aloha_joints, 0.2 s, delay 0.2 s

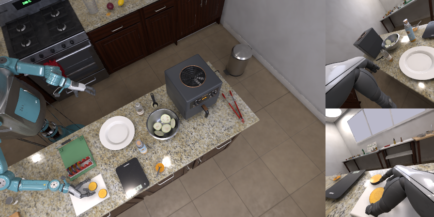R joints 3 59 -18 73 -32 -11 171, 516 -573 40, 81 34 -48, 39 -92 0, 52, tips 15 1 124, 15 92 126, 7 43 74. L joints 74 -6 -42 77 18 -106 45, 561 -15 299, 0 0 -100, -100 0 0, 96, tips 15 12 123, 21 -106 124, 4 -106 125. Torso joints 419. Base. Camera 1086 -737 1418, -2 43 -90, 99 -12 -8
[1.289, -0.112, -0.738, 1.350, 0.322, -1.856, 0.783, 1.00, 0.015, 0.012, 0.123, 0.021, -0.106, 0.124, 0.004, -0.106, 0.125, 0.053, 1.027, -0.314, 1.276, -0.552, -0.189, 2.978, 0.54, 0.015, 0.001, 0.124, 0.015, 0.092, 0.126, 0.007, 0.043, 0.074, 0.419, 0.000, 0.000, 0.000]

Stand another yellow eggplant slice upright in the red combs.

[1.289, -0.112, -0.738, 1.349, 0.322, -1.855, 0.783, 1.00, 0.015, 0.012, 0.123, 0.021, -0.106, 0.124, 0.004, -0.106, 0.125, 0.057, 0.984, -0.300, 1.241, -0.577, -0.179, 2.962, 0.39, 0.015, 0.013, 0.124, 0.015, 0.081, 0.126, 0.007, 0.043, 0.074, 0.419, 0.000, 0.000, 0.000]
